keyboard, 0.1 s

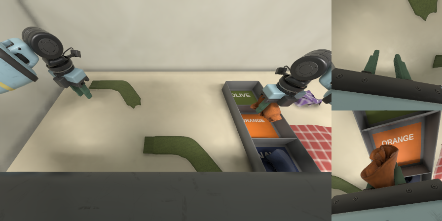R 408 407 301, 0 100 -1, 100 0 1, 26. L -344 373 357, 1 100 1, 94 -1 -33, 36. Base. Head 0 54. Camera 1347, 0 81 59, 100 0 0

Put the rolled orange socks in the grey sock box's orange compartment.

R> x2 B 0 -3 0.0
